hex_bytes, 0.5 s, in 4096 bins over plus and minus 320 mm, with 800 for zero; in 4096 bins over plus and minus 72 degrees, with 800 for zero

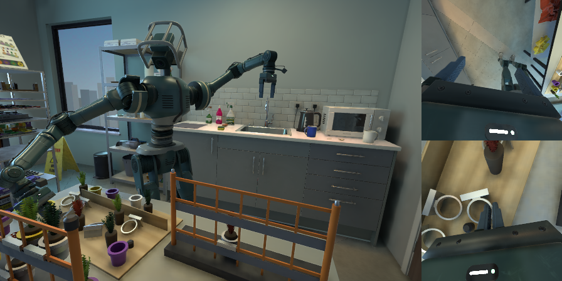R -541 454 661, 60 80 4, 6 0 -100, 6. L 317 -3 1199, 0 100 0, -70 0 -71, 110. Base. Camera 482, 1 22 98, 100 -3 0

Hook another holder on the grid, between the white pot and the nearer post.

95B79E7378037C2894FFF800800800800800800000800800800
